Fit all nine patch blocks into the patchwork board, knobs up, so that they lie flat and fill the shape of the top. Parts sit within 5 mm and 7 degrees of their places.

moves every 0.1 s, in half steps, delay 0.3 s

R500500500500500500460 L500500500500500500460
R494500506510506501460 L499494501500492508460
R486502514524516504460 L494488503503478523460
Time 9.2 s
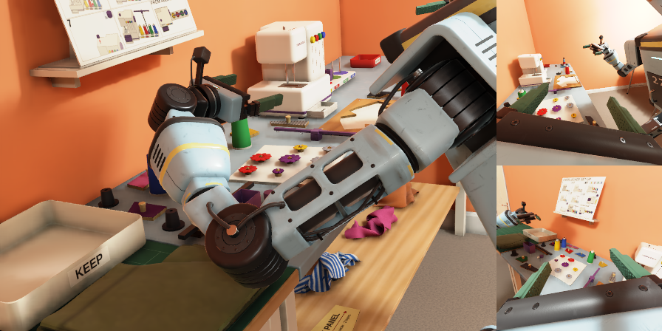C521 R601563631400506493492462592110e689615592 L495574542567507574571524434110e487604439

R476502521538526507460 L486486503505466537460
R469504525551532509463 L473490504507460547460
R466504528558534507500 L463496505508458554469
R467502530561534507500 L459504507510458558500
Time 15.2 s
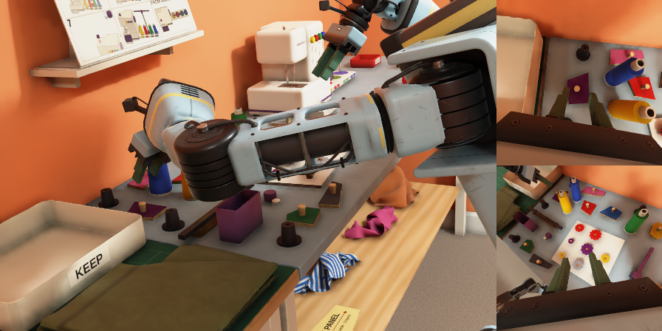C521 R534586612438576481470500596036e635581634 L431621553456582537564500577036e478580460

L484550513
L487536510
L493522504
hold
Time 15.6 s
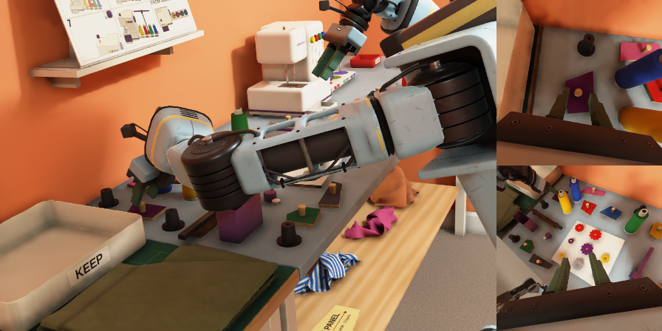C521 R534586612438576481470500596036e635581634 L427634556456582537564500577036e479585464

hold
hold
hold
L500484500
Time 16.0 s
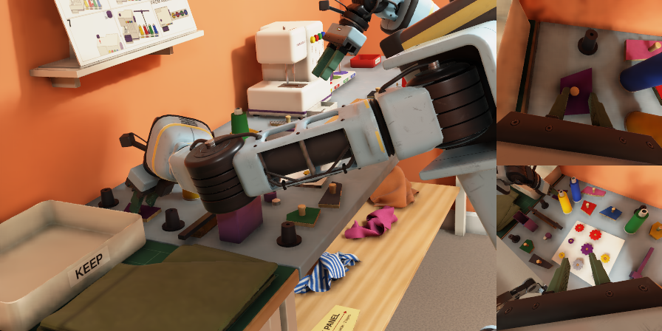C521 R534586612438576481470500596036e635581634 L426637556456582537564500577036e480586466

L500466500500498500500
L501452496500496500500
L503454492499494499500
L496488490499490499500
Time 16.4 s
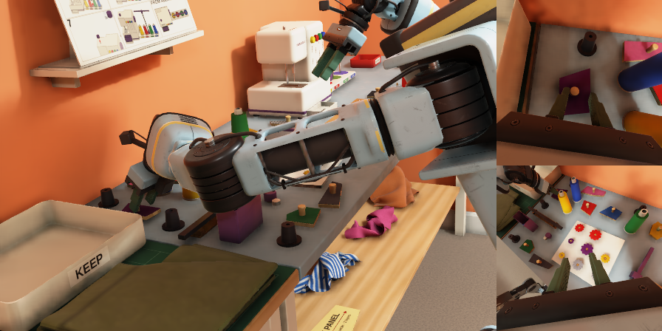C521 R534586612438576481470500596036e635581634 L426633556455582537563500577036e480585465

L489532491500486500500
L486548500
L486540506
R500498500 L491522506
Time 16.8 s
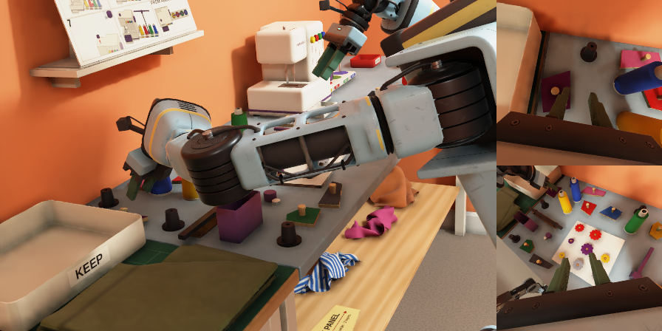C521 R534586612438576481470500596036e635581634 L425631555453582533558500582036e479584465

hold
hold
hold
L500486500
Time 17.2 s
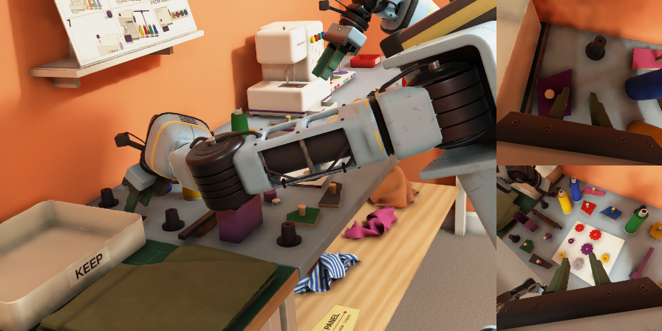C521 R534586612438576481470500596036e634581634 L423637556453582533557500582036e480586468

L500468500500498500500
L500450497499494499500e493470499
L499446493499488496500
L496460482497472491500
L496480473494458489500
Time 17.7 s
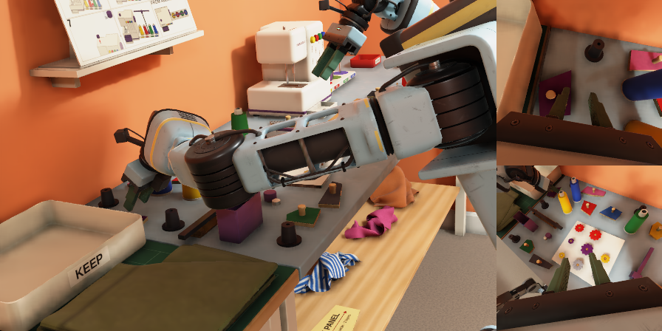C521 R534586612438576481470500596036e634581634 L424632555453582532556500583036e479583467

L495490469494452486500
L495492469496450484500
L495494472496454484500
L497498477497462489500
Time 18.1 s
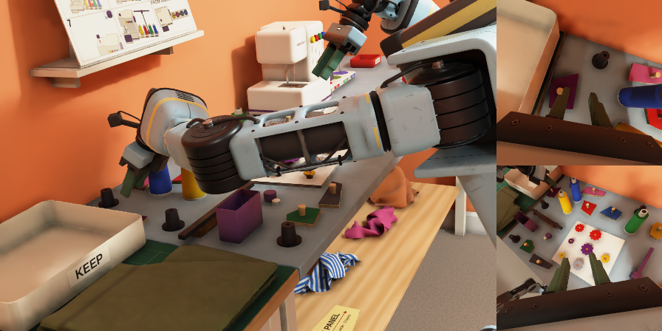C521 R534586612438576481470500596036e634581634 L423624551452586518535500594036e479579471

L496510484499474493500
L492520489499484496500
L493516496
L497508500
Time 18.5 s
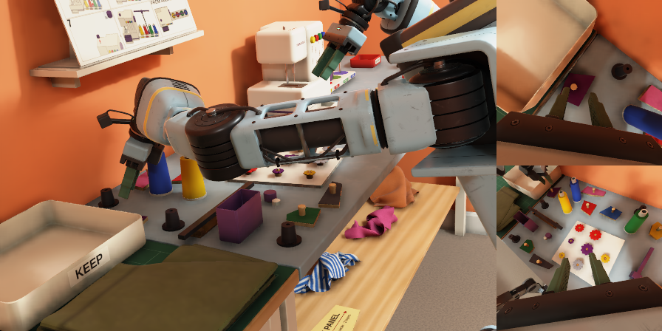C521 R534586612438576481470500596036e634581634 L422624545458591502504500600036e481577477

L500502500500500500500
hold
hold
L493524499
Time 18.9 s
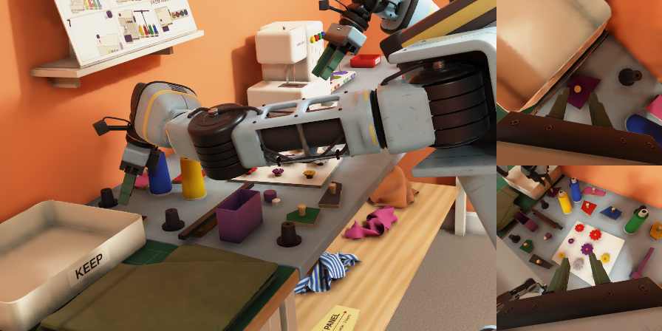C521 R534586612438576481470500596036e634581634 L421627544459591500499500600036e481578478

L487546496
L487552496
L489542500
L493524501
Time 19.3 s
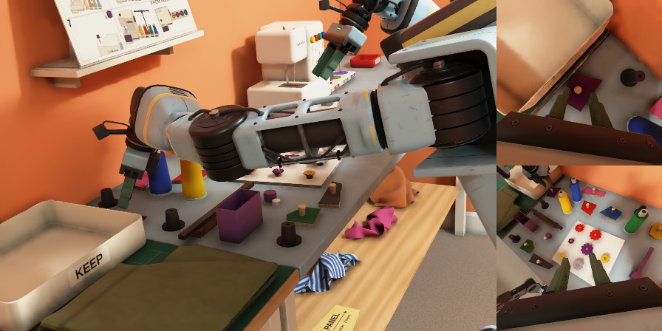C521 R534586612438576481470500596036e634581634 L419632544459591499499500600036e482580479

hold
R500500500
hold
L501500499500500500464
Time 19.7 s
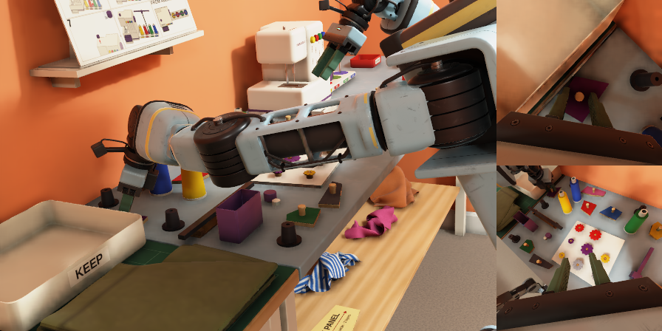C521 R534586612438576481470500596036e634581634 L418637544459591500499500600036e483582480

hold
L500500500
hold
R500498497 L500496500
R496490479500502500500 L504472501
R492482458500506500500 L513446501
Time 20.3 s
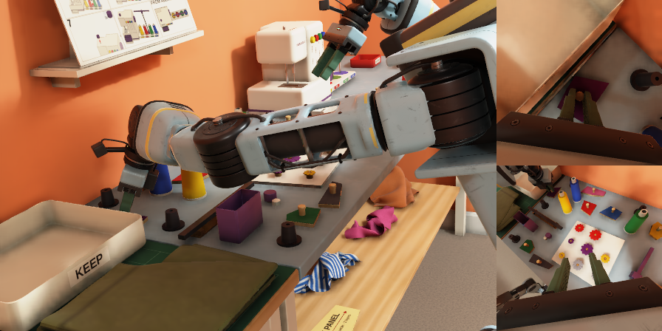C521 R534586612438576481470500596036e634581634 L418637544459591500499500600015e483582480

R486492426501510499500 L542434500
R482508402501512499500 L575434499
R479520391500514500500 L591434492500504500500
R478524387499516499500 L592430482499510499500
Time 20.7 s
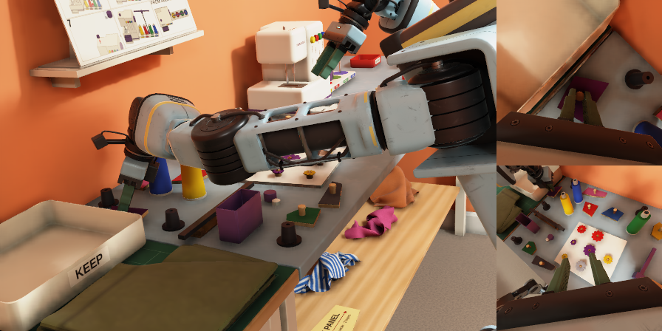C521 R532584606438576483474500596036e629580634 L420629544459591500499500600015e481579476

R479526385499516499500 L584432459499522499500
R478528384500514500500 L575438440500534497500
R478532384500514500500 L573462423500542497500
R481534387499516499500e396508443 L577488416499546499500e502494383
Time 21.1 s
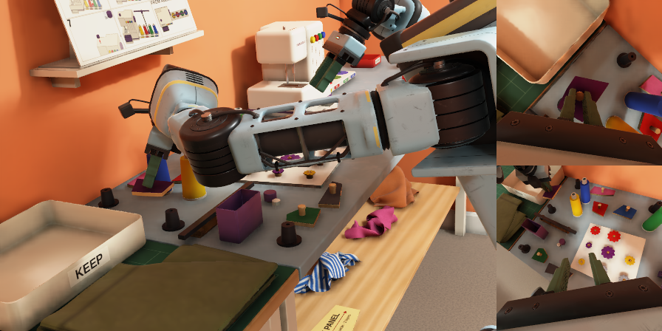C521 R528589582437577490485500599036e612583630 L440614541459591502505500600015e477575463

R482542391500516497500 L575498420499544499500e511494388
R482552394500514497500 L568496430499540499500e516494400
R482564402499512499500 L554492444499532499500e516492425
R484576412500512500500e442528430 L538490459499524499500e514490444
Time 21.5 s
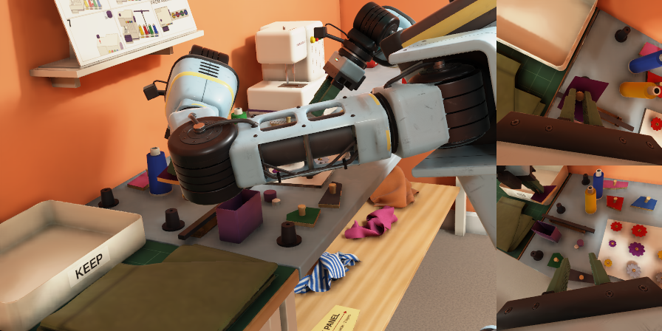C521 R523596557437577498496500600036e589585618 L456607525462591515536500593015e478574439

R485584433500510500500e462516450 L521492479499514499500
R488582456500506500500e483520469 L507498493
R490574479e499528484
R493556493
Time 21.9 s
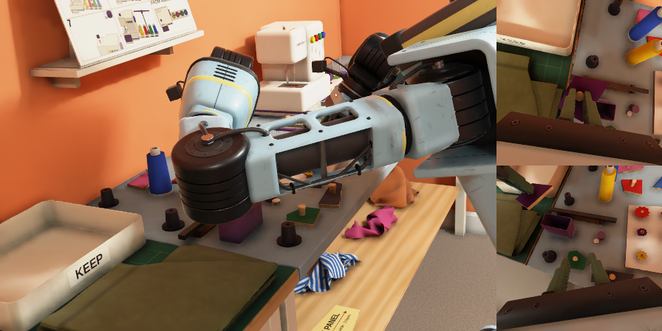C521 R518613535437578505507500600036e576591603 L466605513466591522555500583015e480572427

R496532501
R499514501
hold
hold
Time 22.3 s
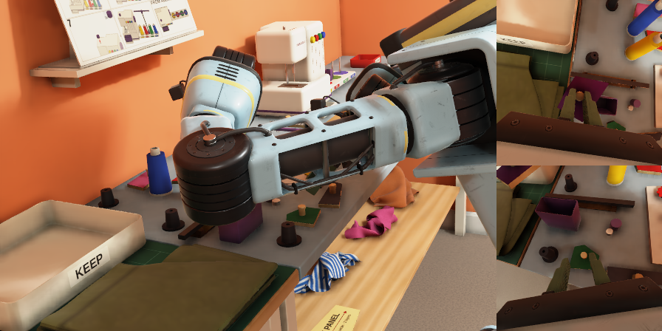C521 R517625533437578505508499600036e577596601 L467606513466592522555500583015e480572427

hold
R491522508
R482544513
R479548510
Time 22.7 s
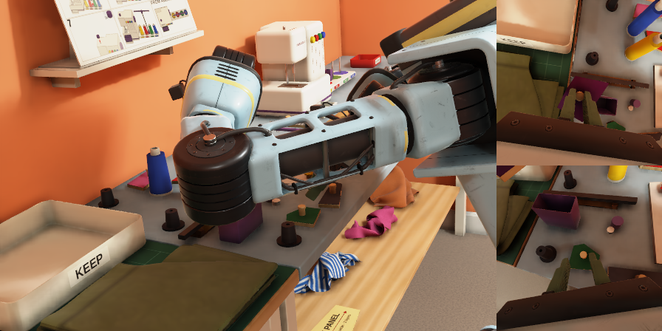C521 R517626533437578505508500600036e577596601 L467605513466592522555500583015e480572427

R482538504
R490522501
R497508500
hold
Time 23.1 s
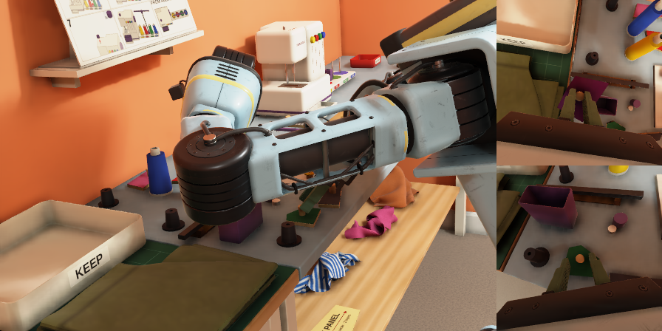C521 R512635535438578505508500600036e579600601 L467605513466592522555500583015e480572427

hold
R500500500499500501464
hold
R501500501500500500500
hold
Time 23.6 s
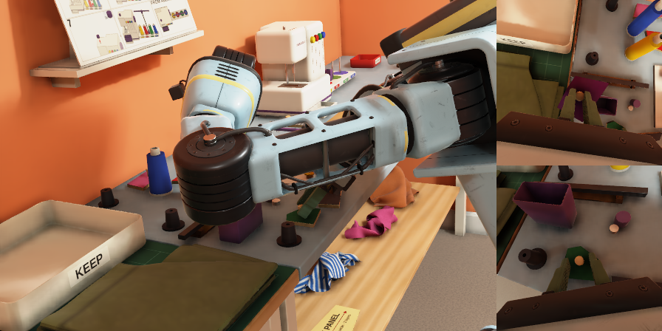C521 R512636535437578505508500600028e579600601 L467605513466592522555500583015e480572427

R500494500
R501470504
R504446516
R512444552
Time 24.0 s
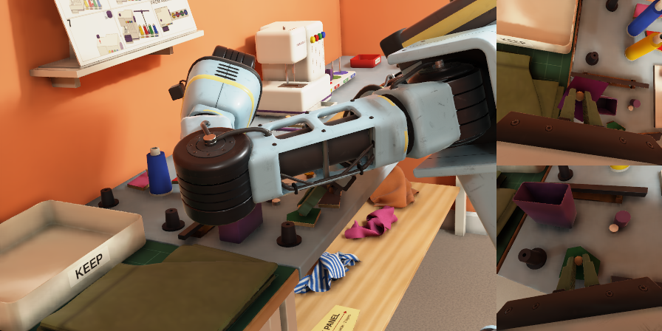C521 R512636535437578505508500600014e579600601 L467605513466592522555500583015e480572427

R522454591e552462572
R529466612e576464585
R532472615e590468580
R530476616e599470571
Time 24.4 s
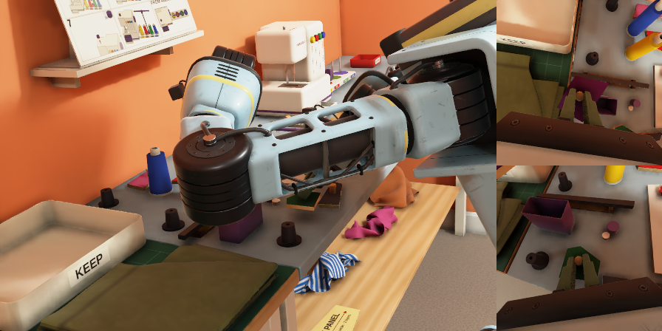C521 R514626543437578505508500600014e585594610 L467606513466592522555500583015e480572426

R530478616e604468563
R530480616e606466553 L500500500
R529480618
R530484619
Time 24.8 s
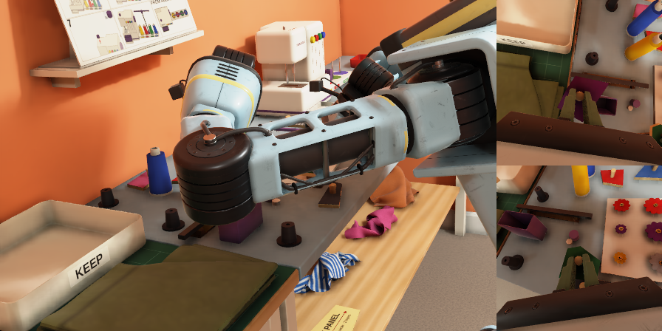C521 R521620568437578505508500600014e606587627 L467605513466592522555500583015e480572426

R530486619
R530486619
R530486619
R532490620e575474502
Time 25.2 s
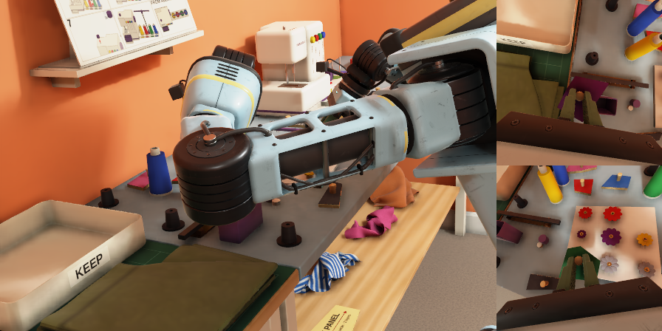C521 R528616594437578504507500600014e629580634 L467605513466592522555500583015e480572427

R532492618e564474499
R529492609e551480497
R525494596
R519498576503500500500
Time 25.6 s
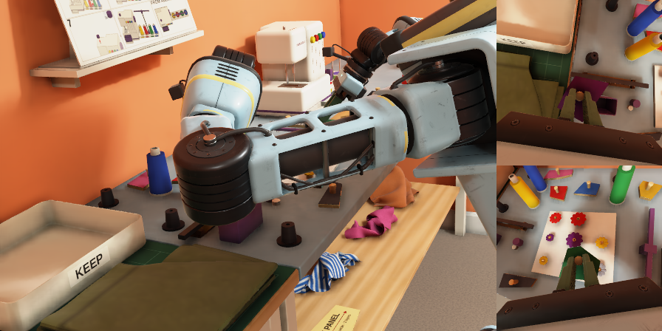C521 R535613620437578504507501600014e646575634 L467605513466591522555500583015e480572427

R515500555
R508500528
R503498509500500500500
hold
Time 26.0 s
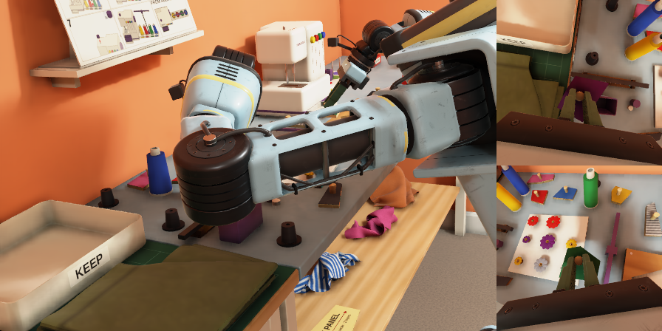C521 R540612639437578504507500600014e652573634 L467605513466592522555500583015e480572427

R500500500
hold
B500499500
B500497501
B500495501
B500494501
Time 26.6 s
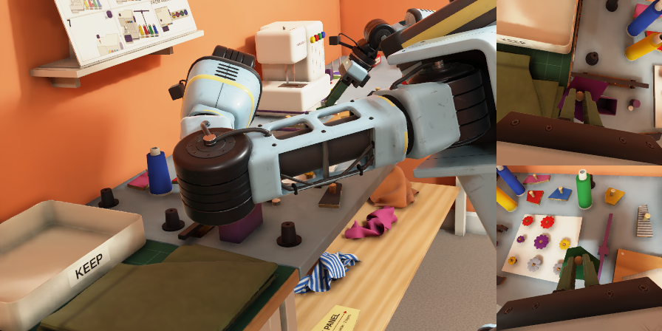C521 R541612641437578504507500600014e652573634 L467605513466592522555500583015e480572427

B499492502
B499490503
B499488503
B500486503
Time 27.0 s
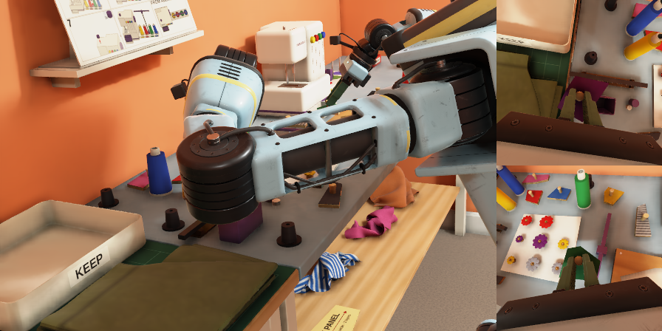C521 R542612643437578504507500600014e653573636 L468605515466592522555500583015e482572428

B500484503
B499483504
B499481505
B499480505
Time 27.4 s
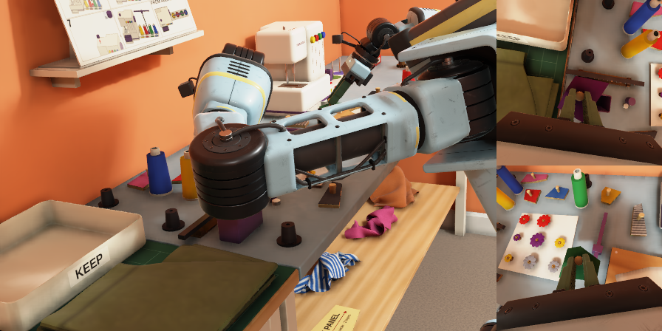C521 R544612646437578504506500600014e656573641 L471605518466592522554500584015e487572432

B499478505
B499476505
B499475506
B499473506
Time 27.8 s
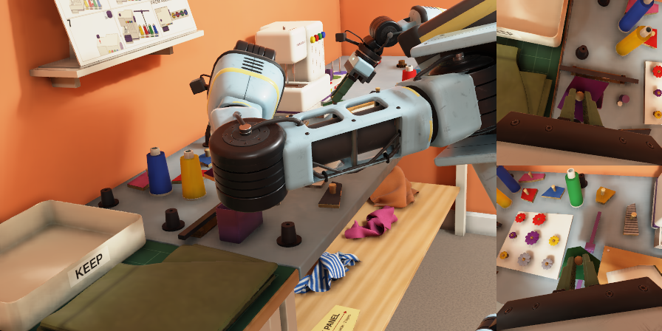C521 R548612652437578503504500600014e659573648 L477605522466592521553500585015e494572436

B499472507
B499471507
B499469507
B498468507
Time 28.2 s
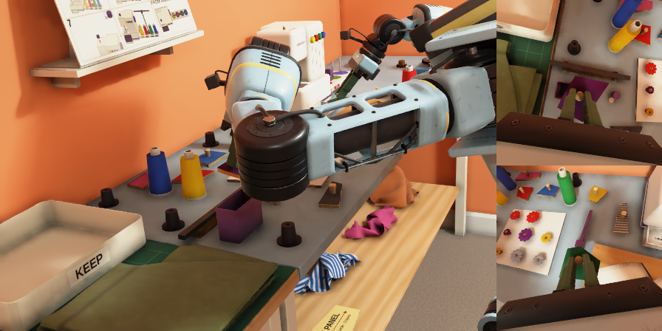C521 R552612659437578502502500600014e664573658 L483605528465592521552500586015e502572443

B498467508
B499466508
B499465508
B498464508
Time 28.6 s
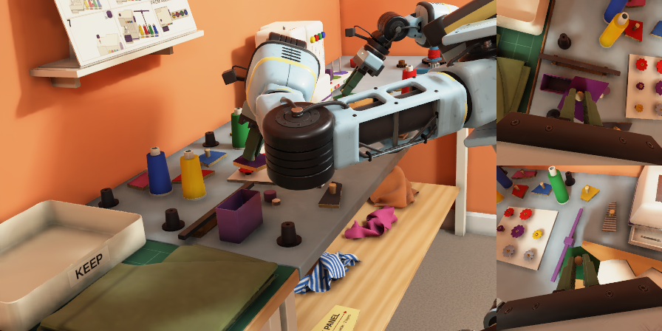C521 R558612670437578500500500600014e669573670 L492605537465592520549500587015e512572451

B498463509
B499463509
B499462509
B498461509
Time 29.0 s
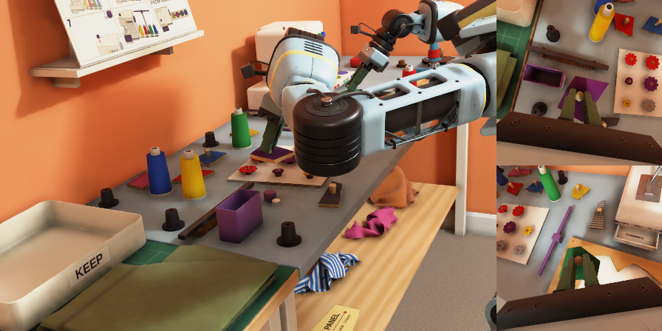C521 R563612679437578498498500600014e675573684 L500605545464592519547500588015e523572461

B498461509
B498460509
B499460509
B499460509
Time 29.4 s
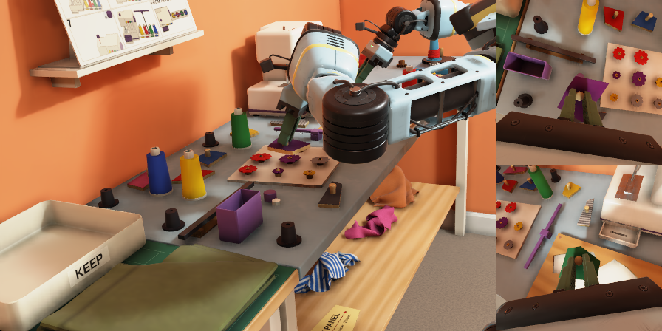C521 R568612691437578497495500600014e680573698 L509605555464592518545500589015e535572472

B498460509
B498460510
B498459510
B499460509
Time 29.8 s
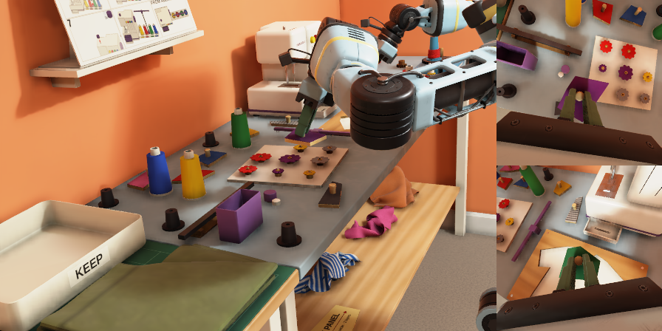C521 R574612705437578495492500600014e685573714 L520605567463592517542500591015e547572483

B499460509
B498460509
B498460509
B499461509
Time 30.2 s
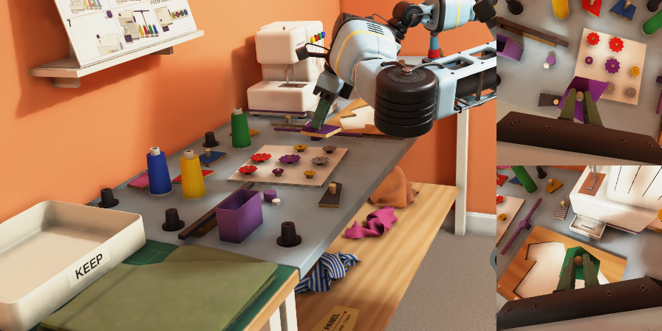C521 R579612716437578493489500599014e690573730 L528605577463591516540500592015e559572495

B499462509
B498462509
B498463509
B499464509
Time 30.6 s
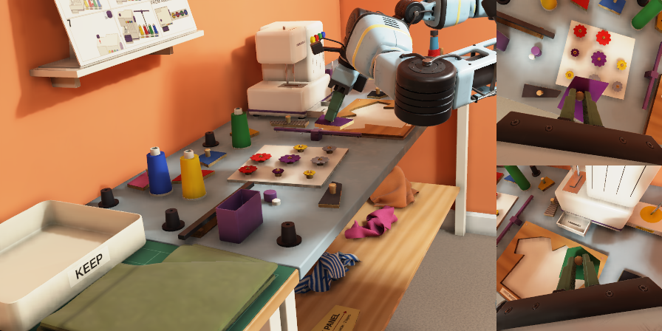C521 R584612730438578491486500599014e695573745 L538605589462592514537500593015e569572507

B499465508
B498465508
B498467508
B499468507
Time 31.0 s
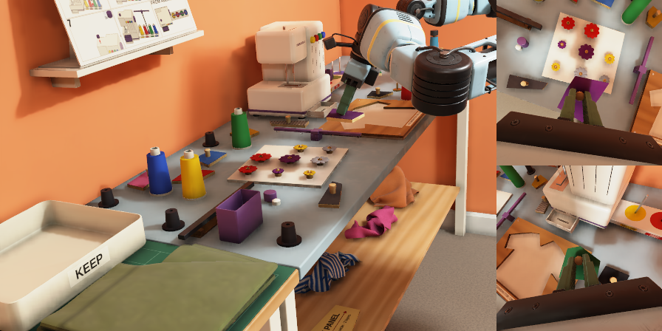C521 R588612740438578490484500599014e698573760 L545605598462591514535500594015e579572518

B499469507
B499470507
B499471507
B499472506
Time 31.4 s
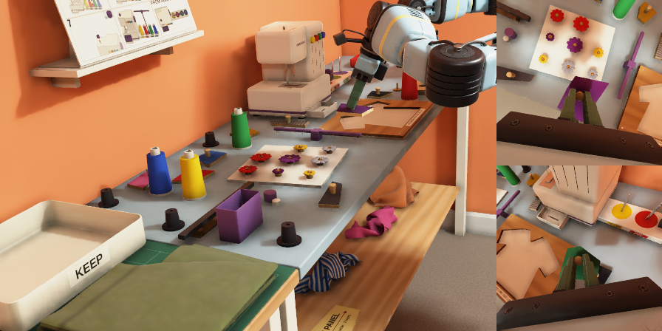C521 R592612750438578488481500598014e701573773 L552605608462591513532500595015e588572529

B499474506
B499476506
B499477506
B499479505
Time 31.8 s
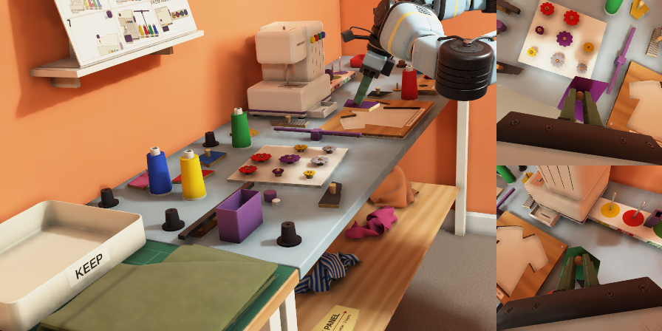C521 R594612760438578487479500598014e703573784 L557605617461592512531500595015e595572538

B499480504
B499482504
B499484504
B499486504
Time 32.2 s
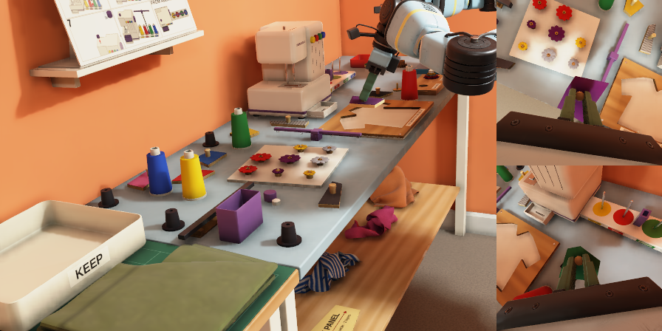C521 R597612768439578486478500597014e705573793 L562605624461592511529500596015e600572545

B499487503
B500489502
B500491502
B500493502
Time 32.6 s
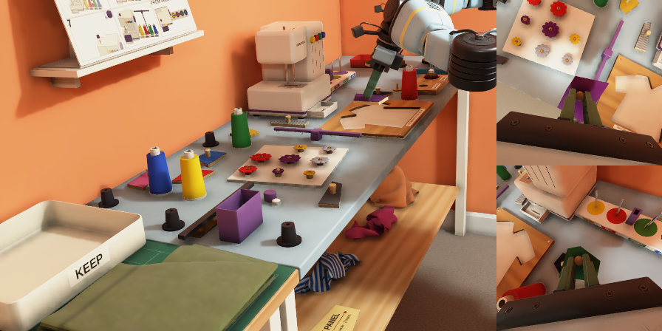C521 R598612772439578485477500597014e706573799 L565605628461592511528500596015e604572549

B499494501
hold
B500498500
hold
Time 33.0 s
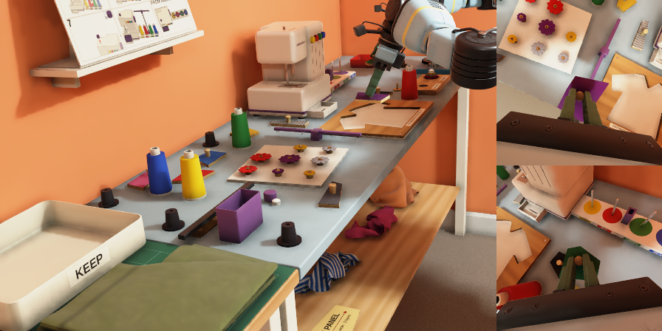C521 R598612775439578485476500597014e706573802 L566605630461592511527500596015e606572552

hold
hold
hold
B500499499
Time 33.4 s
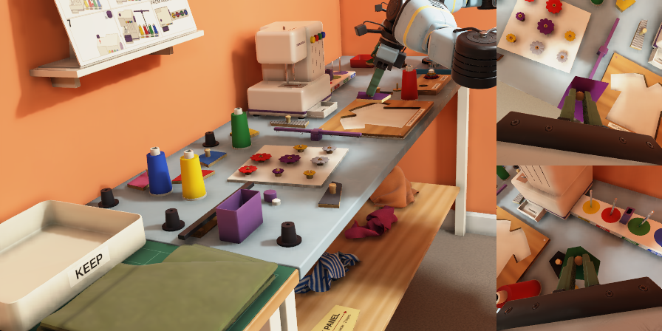C521 R599612775439578485476500597014e707573802 L567605631461592511527500596015e606572552

B502493496
B505485490
B507478485
B508475483
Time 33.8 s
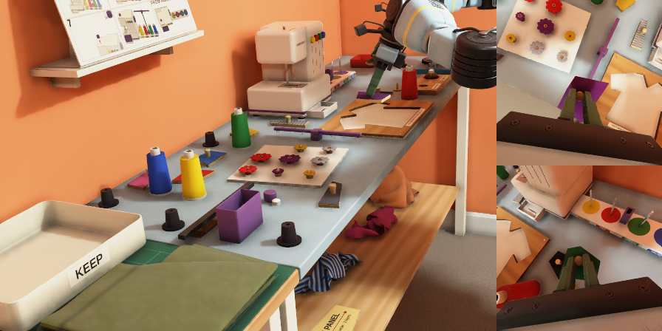C521 R599612776439578485477500597014e707573803 L567605632461591511528500596015e606572554

B508475483
B506481487
B503490493
hold
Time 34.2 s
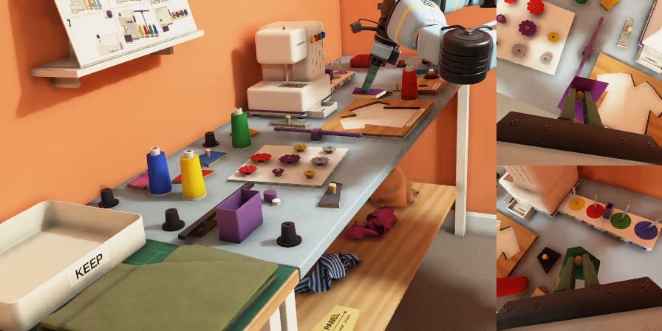C521 R605612791438578488481500598014e715573814 L566605649462592512532500595015e602572570

hold
hold
hold
hold
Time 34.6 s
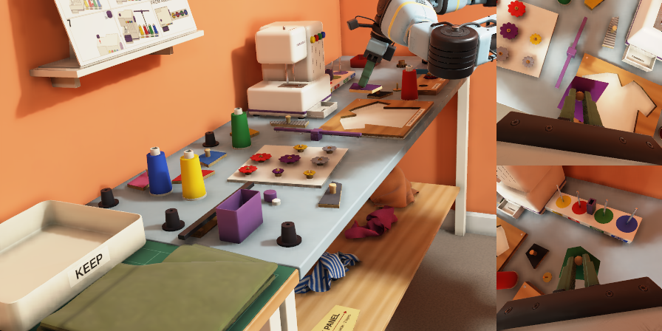C521 R608612797438578489483500598014e717573817 L566605655462592513533501594015e601572574

hold
hold
L507504524500486500500
L515508550500468500500
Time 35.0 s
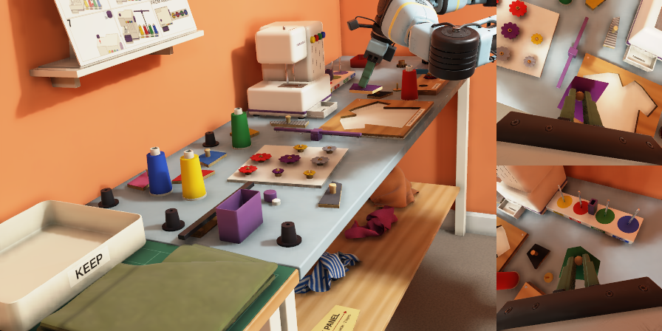C521 R608612797438578489483500598014e717573816 L566605655462592513533500594015e601572574

L522514574500454500500
L528520591500444500500e453506626
L531524599500440500500e458480640
L531526599500438500500e471462641
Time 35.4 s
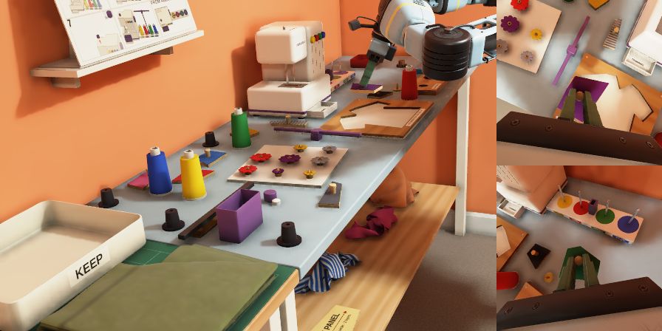C521 R608612797438578489483500598014e717573817 L568607662460592507518500598015e594574587

L531530599500436500500e484452637
L532532598501436501500e499446641
L533536599501438501500e515448643
L531536599503438500500e527468639
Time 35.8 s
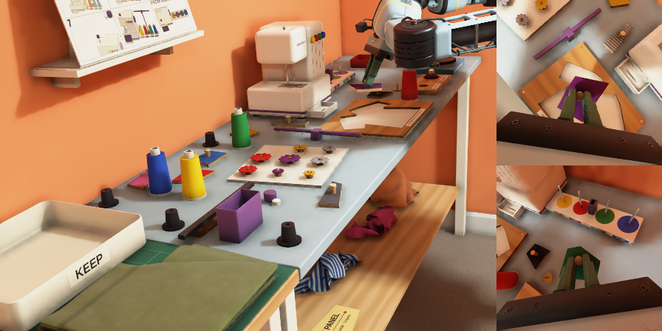C521 R608612797438578489483500598014e717573817 L575612684462592488473501596015e588567618

L528538591503442500500e535504623
L525540579503450500500
L519544554501466501500
L511544528501482501500
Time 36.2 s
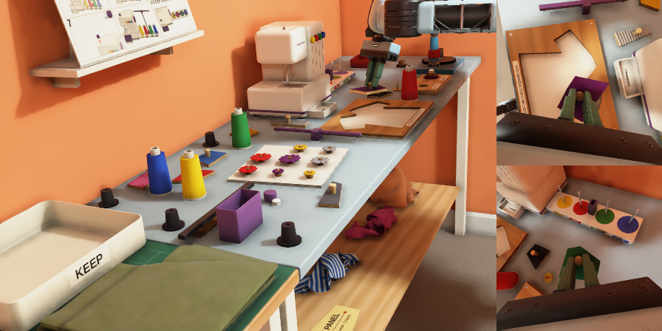C521 R608612797438578489483500598014e717573817 L582620705471591472431501573015e593561648

L503528511
L500514503
L500506500
hold
